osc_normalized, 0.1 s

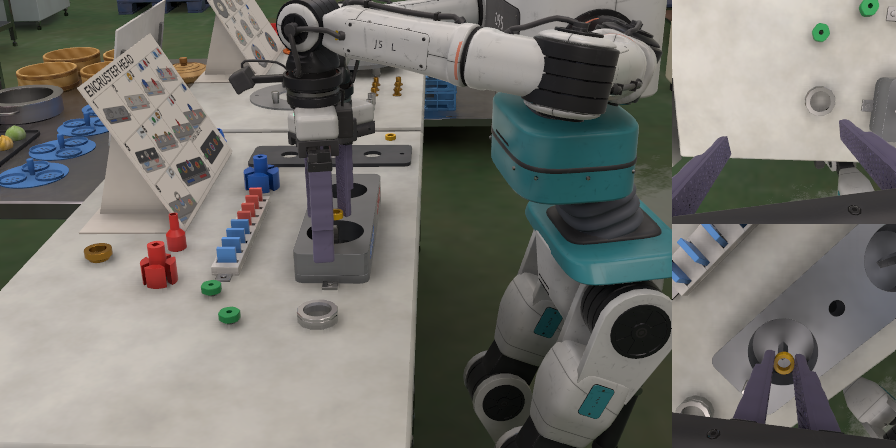R 424 91 87, 0 0 -100, -87 -50 0, 22. L 461 350 173, 1 0 -100, 0 -100 0, 128. Base. Camera 503 1373 633, -6 -91 -41, -100 8 -4

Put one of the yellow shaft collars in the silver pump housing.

[0.006, 0.002, -0.038, 0.000, 0.000, 0.000, 0.81, 0.000, 0.000, 0.000, 0.000, 0.000, 0.000, -1.00, 0.000, 0.000, 0.000]
